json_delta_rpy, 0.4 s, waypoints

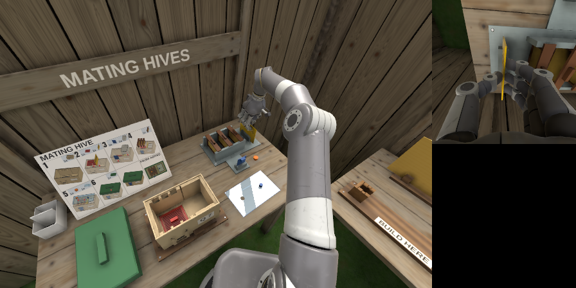R 805 109 915, 5 12 -99, -64 76 6, 0, tips 0 -14 176, 30 9 178, 0 9 178, -30 9 178. Base. Head 9 47. Camera 19 169 1566, 67 11 -73, 16 -99 0

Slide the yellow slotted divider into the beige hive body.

{"arm": {"position": {"x": -0.3, "y": 0.1, "z": 22.0}, "rotation": {"roll": -0.1, "pitch": 0.4, "yaw": -0.2}, "thumb": {"thumb_x": 0.0, "thumb_y": 12.6, "thumb_z": -5.0}, "index": {"index_x": 0.0, "index_y": -4.7, "index_z": -2.4}, "middle": {"middle_x": 0.0, "middle_y": -6.4, "middle_z": -1.9}, "ring": {"ring_x": 0.0, "ring_y": -4.6, "ring_z": -2.4}}, "base": {"forward": -0.2, "left": 0.0, "turn_left": 0.0}, "head": {"pan": 0.0, "tilt": -0.1}}
